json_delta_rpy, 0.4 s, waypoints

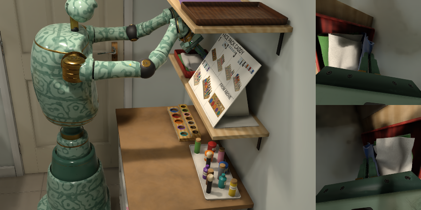R 691 -64 1244, 71 0 -70, -70 2 -71, 4. L 690 106 1249, 71 0 -71, 71 -2 71, 5. Base. Camera 154 -1751 1896, 16 86 -48, 99 -16 4

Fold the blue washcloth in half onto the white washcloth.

{"right": {"position": {"x": -11.4, "y": 1.0, "z": 5.5}, "rotation": {"roll": 0.1, "pitch": 3.8, "yaw": 0.0}, "grip": 0.01}, "left": {"position": {"x": -11.0, "y": -0.1, "z": 5.9}, "rotation": {"roll": 0.1, "pitch": 3.1, "yaw": 0.0}, "grip": 0.04}, "base": {"forward": 0.0, "left": 0.1, "turn_left": 0.0}}
